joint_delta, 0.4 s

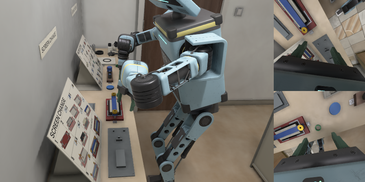R joints 67 53 -63 137 -116 100 83, 333 -213 915, 7 1 -100, -15 -99 -2, 80. L joints 101 43 -100 136 -113 81 -43, 335 142 920, 14 -6 -99, -65 74 -13, 80. Torso joints 469. Base. Camera 437 1093 1518, -14 -87 -48, -99 13 6

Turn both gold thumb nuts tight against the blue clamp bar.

done
